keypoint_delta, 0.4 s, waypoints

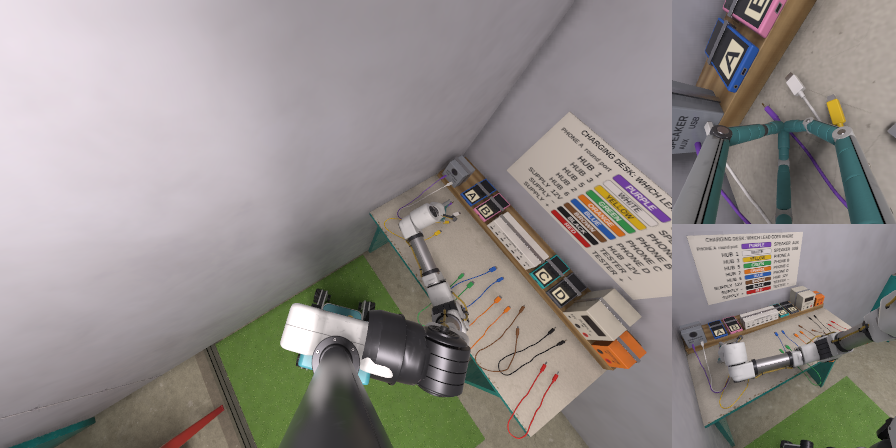R 490 1129 514, 57 70 43, -56 71 -43, 0, tips 0 -6 200, 5 3 200, -5 2 200. Base. Camera 1142, 0 93 36, 100 0 0

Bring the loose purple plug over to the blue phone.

R498501505521474506501505493t500489499i508505500m491505500 B500500500
